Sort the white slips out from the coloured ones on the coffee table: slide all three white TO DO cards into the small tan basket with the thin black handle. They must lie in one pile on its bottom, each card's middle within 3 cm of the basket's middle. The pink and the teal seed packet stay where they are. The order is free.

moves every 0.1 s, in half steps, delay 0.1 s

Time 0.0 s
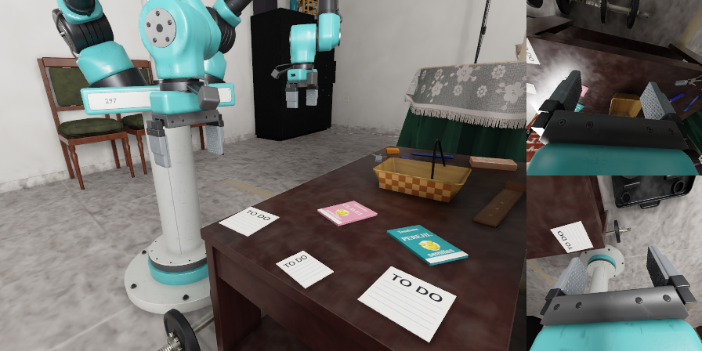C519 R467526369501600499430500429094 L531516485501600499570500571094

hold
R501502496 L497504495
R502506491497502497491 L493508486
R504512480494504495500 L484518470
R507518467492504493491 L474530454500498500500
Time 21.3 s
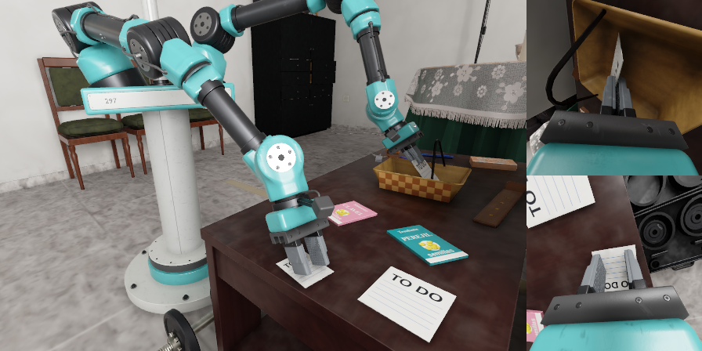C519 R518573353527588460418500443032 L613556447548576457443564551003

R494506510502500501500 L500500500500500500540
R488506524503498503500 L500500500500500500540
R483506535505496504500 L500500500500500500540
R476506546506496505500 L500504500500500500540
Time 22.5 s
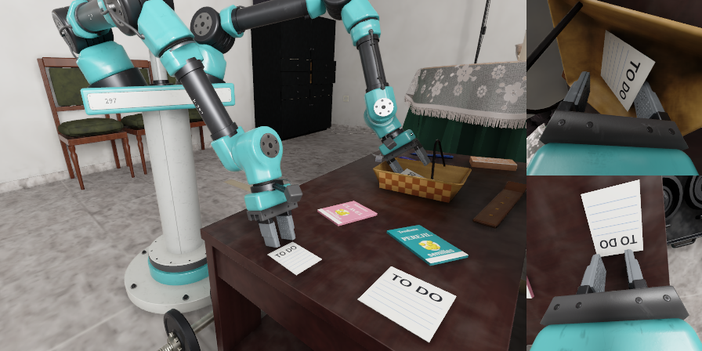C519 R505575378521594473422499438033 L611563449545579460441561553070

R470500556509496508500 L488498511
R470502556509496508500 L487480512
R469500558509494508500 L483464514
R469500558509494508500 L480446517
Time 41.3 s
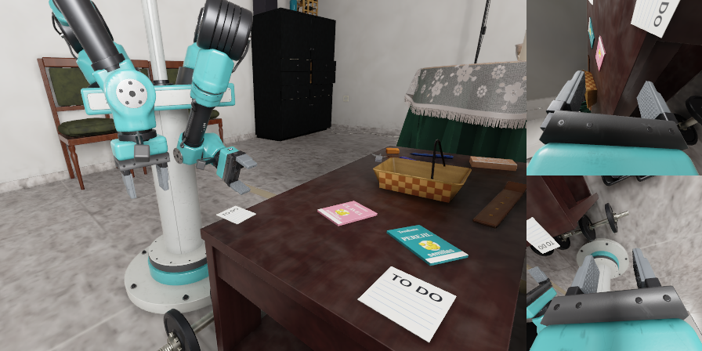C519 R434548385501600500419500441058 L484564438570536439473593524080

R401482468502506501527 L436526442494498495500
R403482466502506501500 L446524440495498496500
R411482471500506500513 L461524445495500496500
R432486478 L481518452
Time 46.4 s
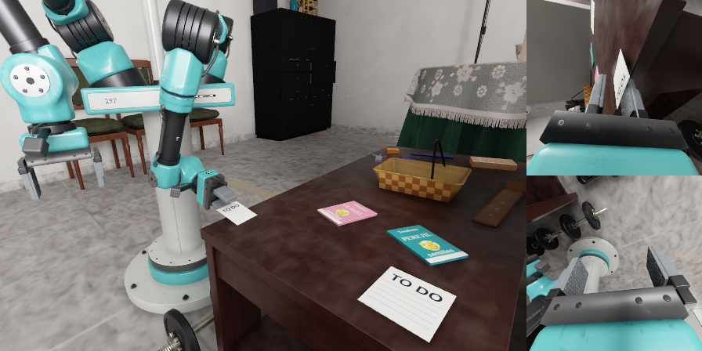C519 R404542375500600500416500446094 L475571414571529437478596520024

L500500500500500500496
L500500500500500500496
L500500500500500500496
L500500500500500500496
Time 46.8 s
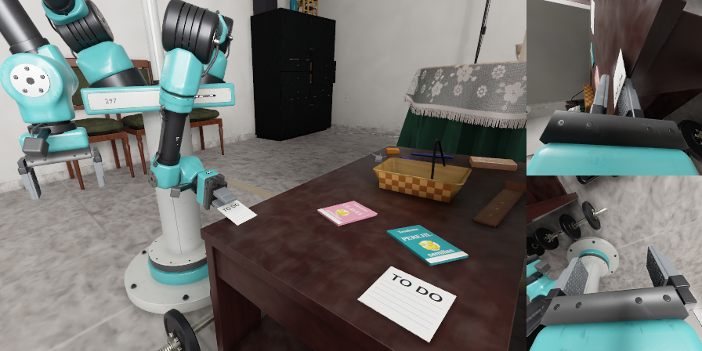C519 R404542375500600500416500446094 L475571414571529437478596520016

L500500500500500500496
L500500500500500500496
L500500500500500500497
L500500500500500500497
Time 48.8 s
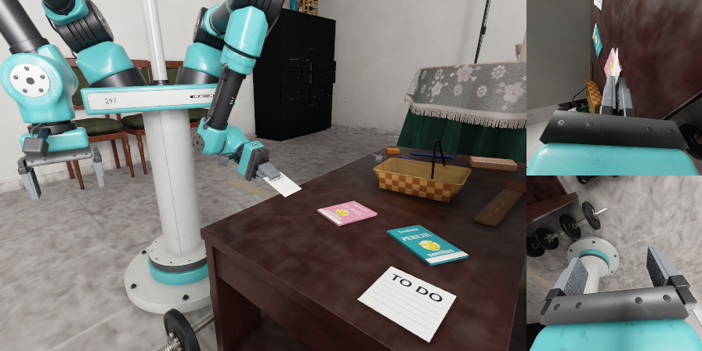C519 R404542375500600500416500446094 L507556422567543440468590528003

L600476510509500511500
L599476511509500511500
L597476513509500511500
L599476511509500511500
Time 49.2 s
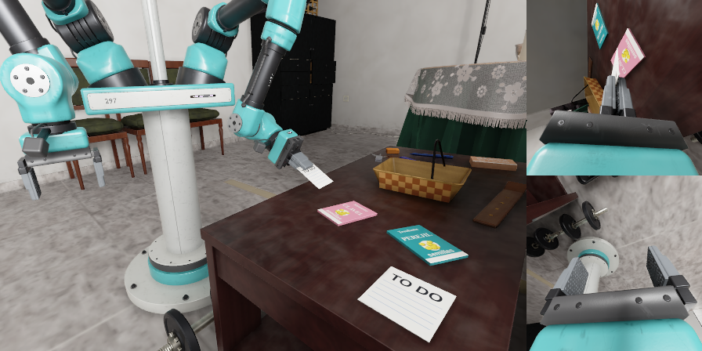C519 R404542375500600500416500446094 L529551424563552443461585535003

L597478510508500509500
L597476510508500509500
L601476511509500511500
L600476513509502511500
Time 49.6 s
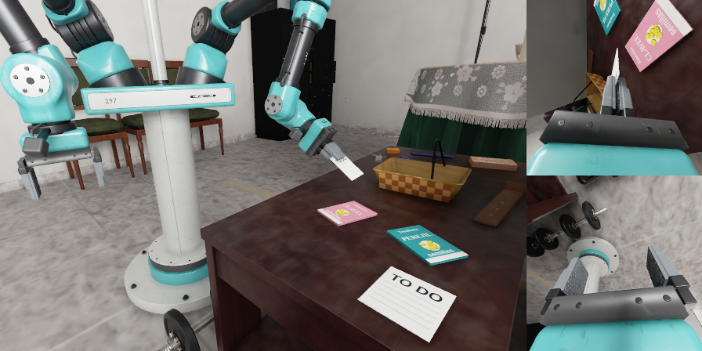C519 R404542375500600500416500446094 L554545426559561447455579541003

L595478516509502511500
L594480523508500509500
L591486536508500509500
L586492548506500508500
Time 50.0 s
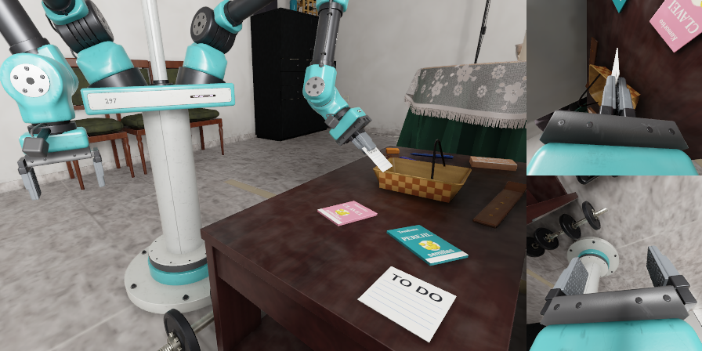C519 R404542375500600500416500446094 L572541430554568450450574546003

L579496558506500505500
L576500565506500505500
L576502568505500507500
L570508563505500507500
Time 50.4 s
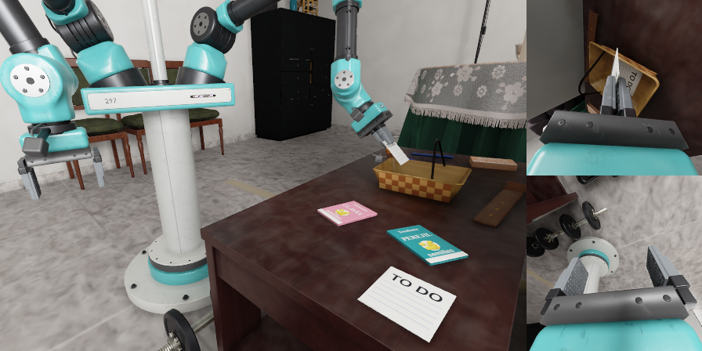C519 R404542375500600500416500446094 L589540444551572453447569549003

L562516551505500504500
L551526536505500504500
L538532520
L528534508502498501500
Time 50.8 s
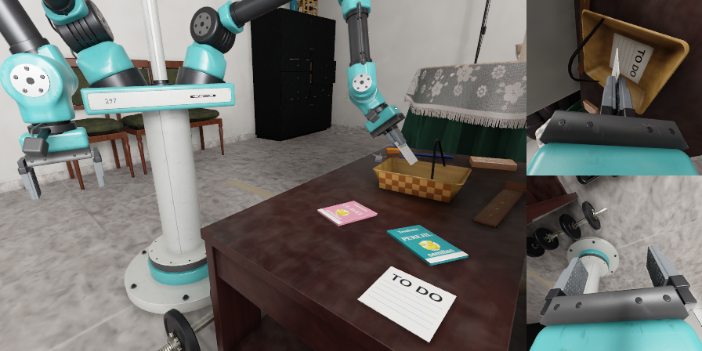C519 R404542375500600500416500446094 L602545453548576456444565551003

L517528502
L510518501502500501500
L504508501
hold
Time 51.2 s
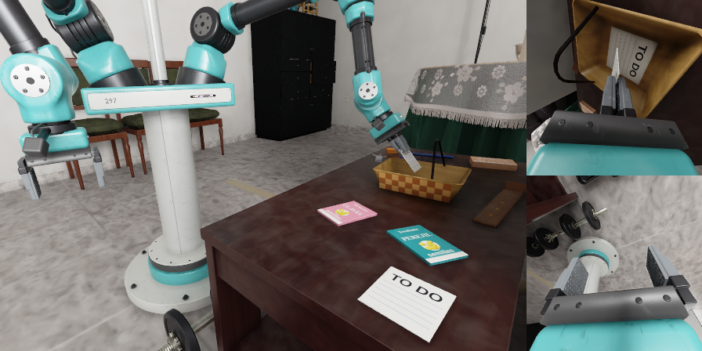C519 R404542375500600500416500446094 L605550454547577457443564552003

hold
hold
L504504495
L508512491
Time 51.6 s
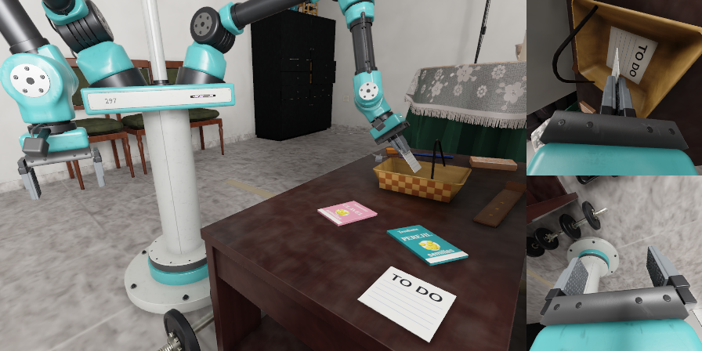C519 R404542375500600500416500446094 L606550454547577457443564552003

L513522485
L517530480
L520532480500498500500
L520530480
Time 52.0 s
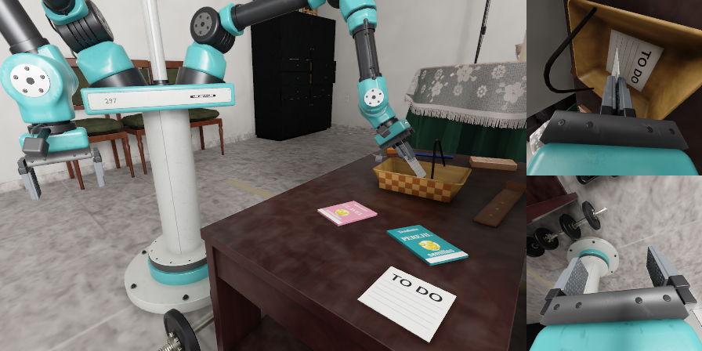C519 R404542375500600500416500446094 L609555451547577457443564552003

L519528482
L515524486
L512518489
L509514492
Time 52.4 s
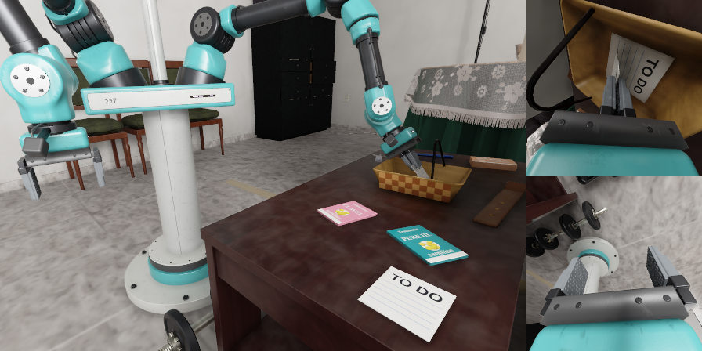C519 R404542375500600500416500446094 L613561447548577457443564551003

L508510494
L505506497
L501504498
L498502499500500500540
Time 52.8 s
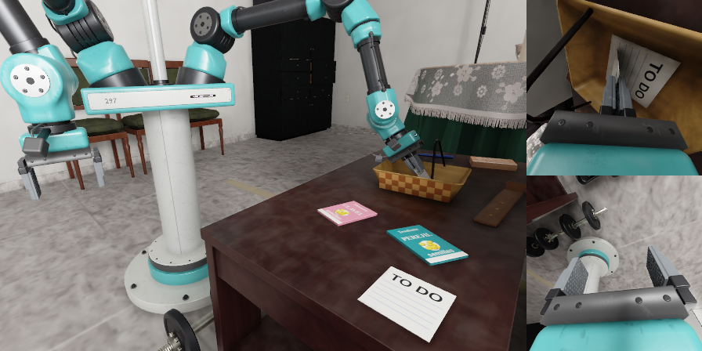C519 R404542375500600500416500446094 L614563446548577457443564551003

L498500499500500500540
L500500500500500500540
L500500500500500500540
L500500500500500500540
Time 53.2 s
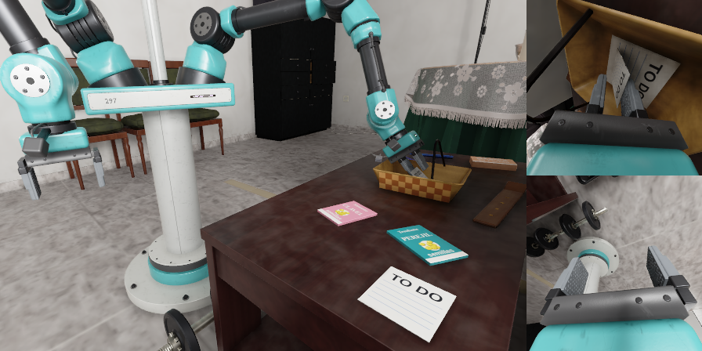C519 R404542375500600500416500446094 L614563446548577457443564551030

L500500500500500500535
hold
hold
hold
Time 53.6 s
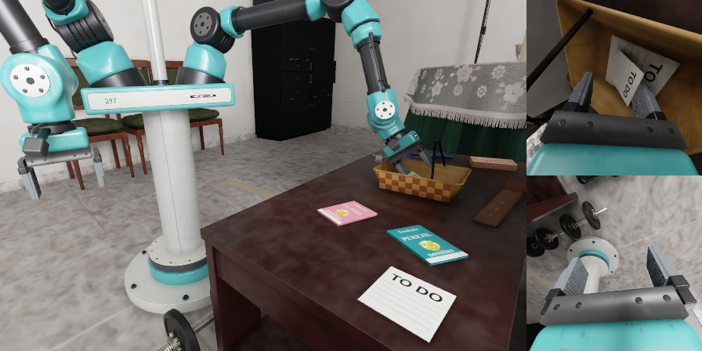C519 R404542375500600500416500446094 L614563446548577457443564551066

hold
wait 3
L500504500502500501500
L500508500505500504500
L499512502506500505500
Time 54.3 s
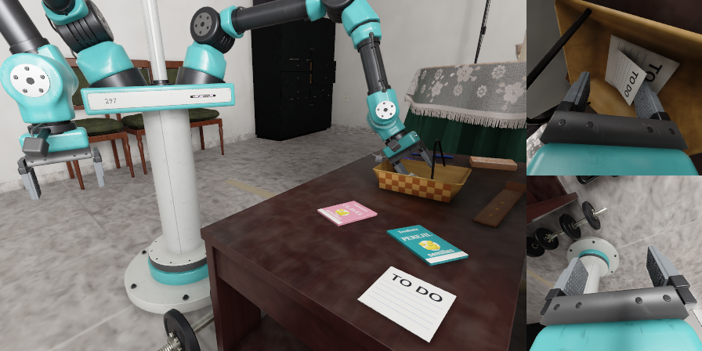C519 R404542375500600500416500446094 L614564446547577458443563552070

L496514505505500507500
L496514505503500505500
L497510503
L497504503502500501500
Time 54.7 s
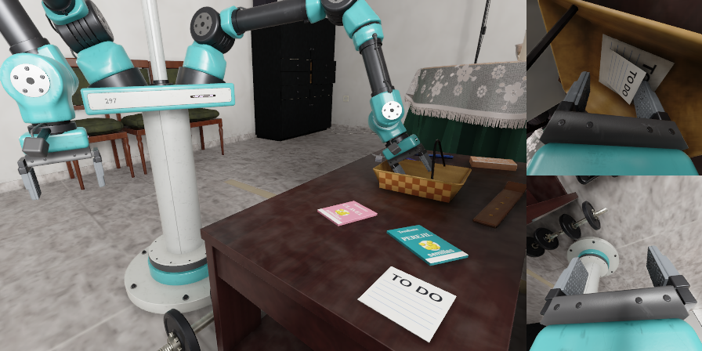C519 R404542375500600500416500446094 L613566446544581460440559554070

L499502502
hold
hold
L497494503
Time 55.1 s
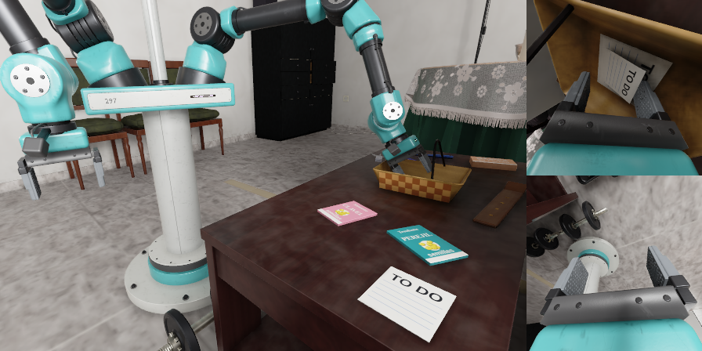C519 R404542375500600500416500446094 L613567447544581461440559554070

L495490506
L491480508
L487468512
L481452516498500499500
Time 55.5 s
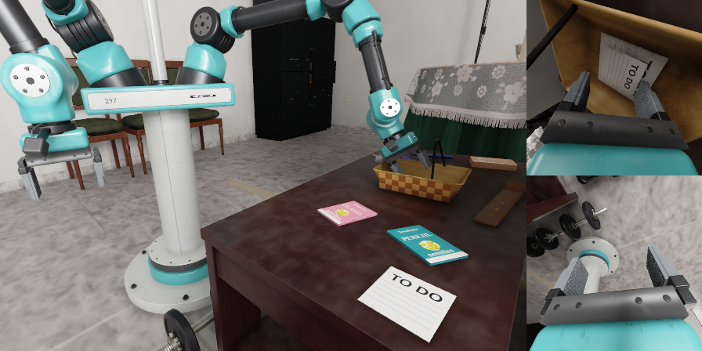C519 R404542375500600500416500446094 L611562449544581461440559554070

L479438519497500497500
L473430519497500497500
L466430515498500496504
L449442498495502493500
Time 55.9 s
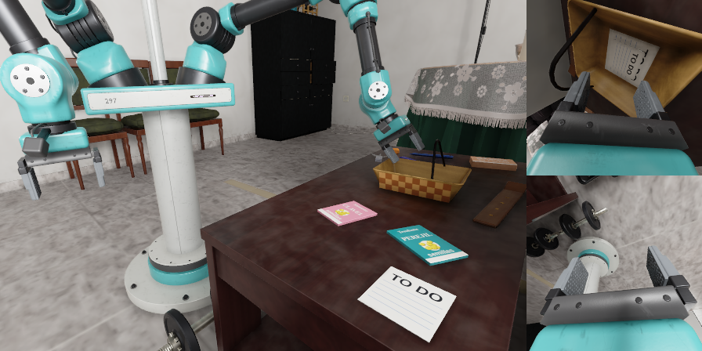C519 R404542375500600500416500446094 L606550452545579459441561553071

L433460479492502493500
L430476455491494495500
L436490437490486496500
L444498418489476501500
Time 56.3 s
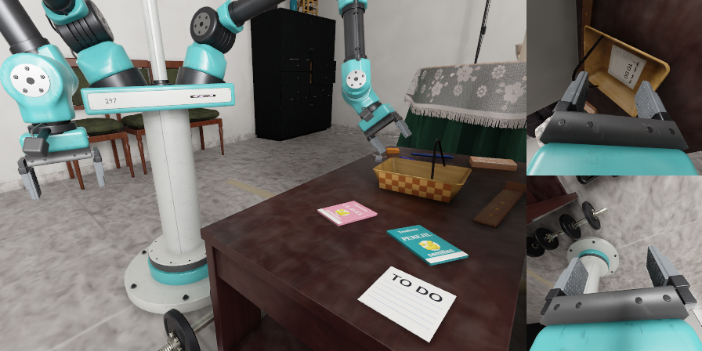C519 R404542375500600500416500446094 L592542446550575456443566548074

L457502410488470505500
L462504404485468508500
L462506406484466510500
L462506406484468510500
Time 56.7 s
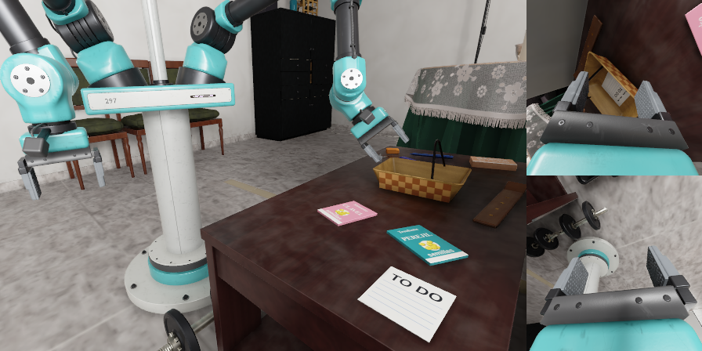C519 R404542375500600500416500446094 L583542426556573460431568526074

L462508406482470511500
L462512406481470513500
L463512408478472513500
L464514410477472514500
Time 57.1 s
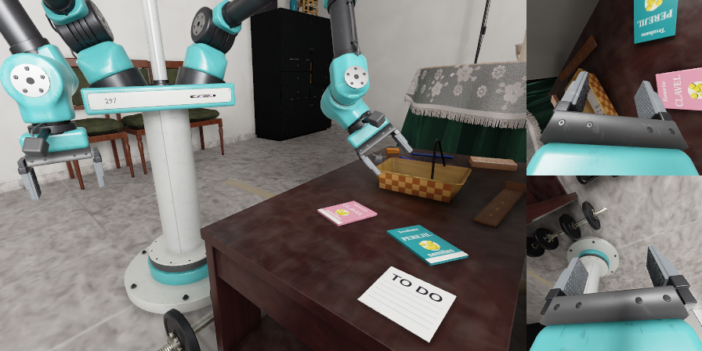C519 R404542375500600500416500446094 L573545403559572464422562497074

L462516412477474514500
L462520409477476514500
L465522412476476516500
L464522413474478517500
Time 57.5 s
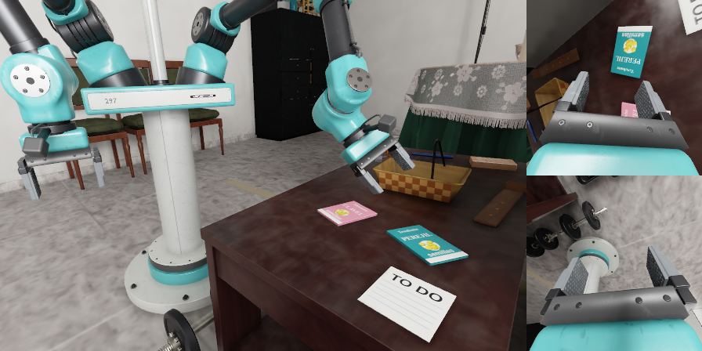C519 R404542375500600500416500446094 L566548386558573463418552474074

L464524413474480517500
L465524415474480517500
L465528415474480517500
L464528413473482519500
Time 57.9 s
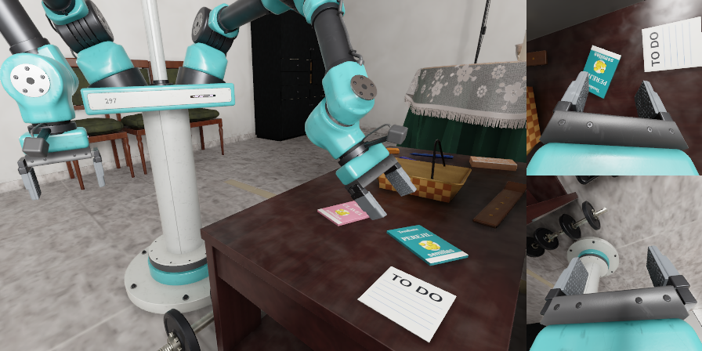C519 R404542375500600500416500446094 L558553367554573458419534452074

L464530416472484521500
L467530419473484519500
L469530420474486517500
L480528438478490513500
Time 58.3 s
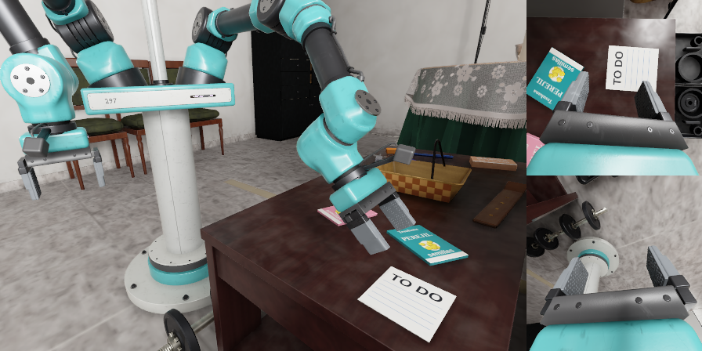C519 R404542375500600500416500446094 L550560349550571451423511438074

L491532452484494510500
L505530470
L510528482
L511520491500500500500
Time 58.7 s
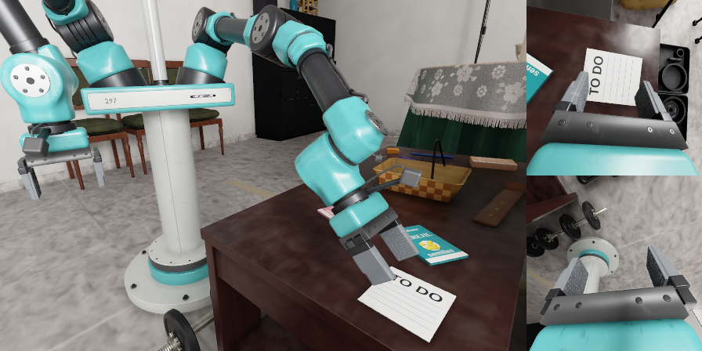C519 R404542375500600500416500446094 L549566340548570446425500434074

L508514494
L507508498
hold
hold
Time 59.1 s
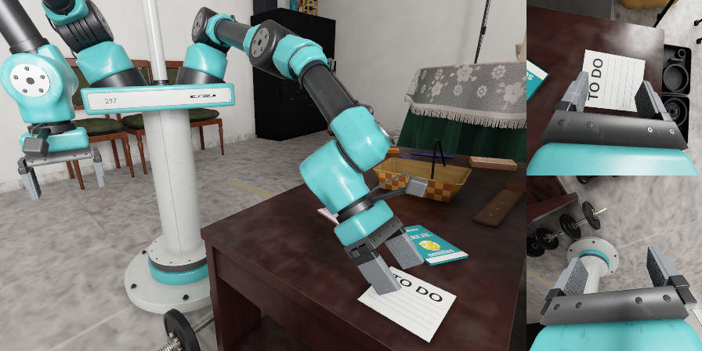C519 R404542375500600500416500446094 L550569339548570447425500434074

hold
L500504497
L501508496498500499500
L502516494
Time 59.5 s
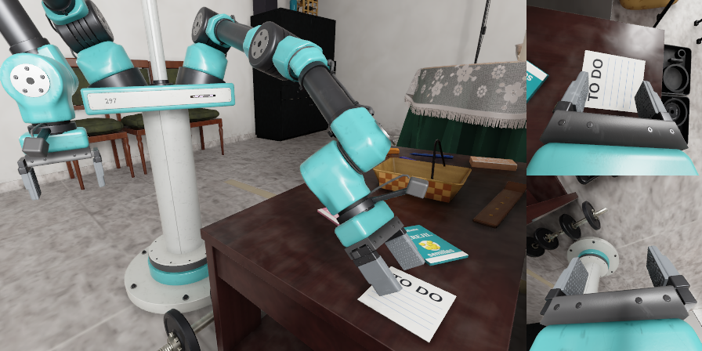C519 R404542375500600500416500446094 L550569339548570446425500434074

L504518493498500499500
L504518495498500499500
L501514498
L500512500
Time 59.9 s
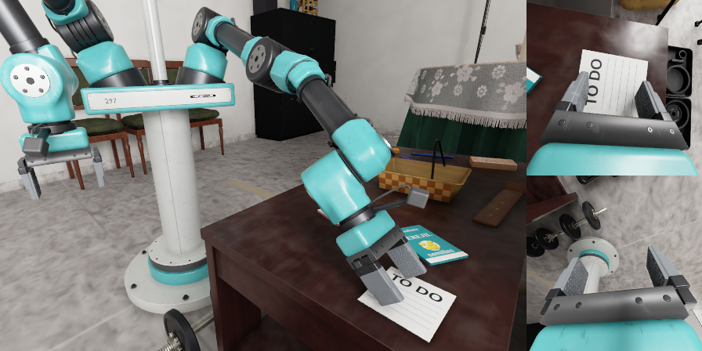C519 R404542375500600500416500446094 L551573338549569446425500433074

L500510500
L499512504
L496512507502500501500
L491512511505500504500
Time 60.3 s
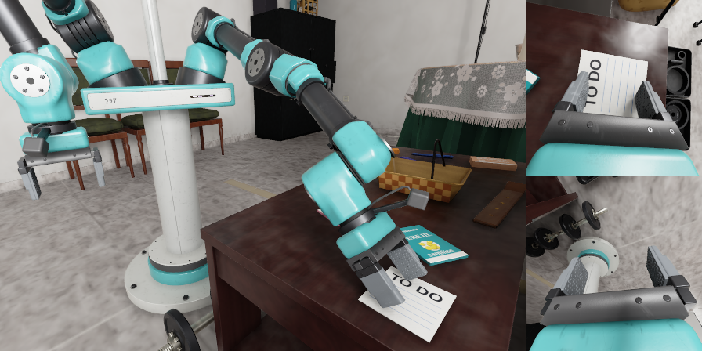C519 R404542375500600500416500446094 L551573337548568445425500434074

L488512516508500507500
L485512521509500508500
L485514521509500508500
L482514521509500508500
